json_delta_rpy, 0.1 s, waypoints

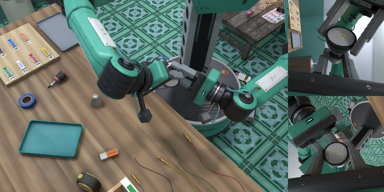R 594 -305 295, -41 67 -62, -7 -70 -71, 49. L 552 -291 291, -57 -80 16, -4 23 97, 27. Camera 1071 -414 887, -59 4 -81, 9 100 -2

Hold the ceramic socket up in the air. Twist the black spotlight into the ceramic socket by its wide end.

{"right": {"position": {"x": -0.2, "y": 0.9, "z": 0.3}, "rotation": {"roll": 0.0, "pitch": -0.7, "yaw": 0.0}, "grip": 0.36}, "left": {"position": {"x": -0.3, "y": 1.2, "z": -0.2}, "rotation": {"roll": 0.4, "pitch": 0.1, "yaw": -0.2}, "grip": 0.42}}
